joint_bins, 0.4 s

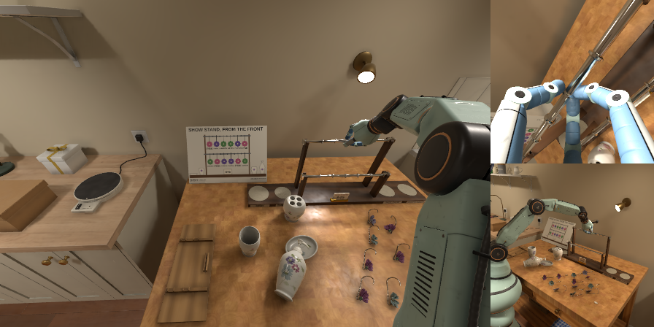R joints 26 34 67 28 42 137, 698 -256 290, 64 1 -77, -77 -2 -64, 10, tips 0 -19 147, 7 7 144, -9 6 144. Torso joints 318. Base. Camera 55 207 684, 79 -3 -61, -4 -100 0

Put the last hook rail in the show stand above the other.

128 129 129 129 126 126 26 128 115 133 131 137 131 126 135 129 128 128 128 128
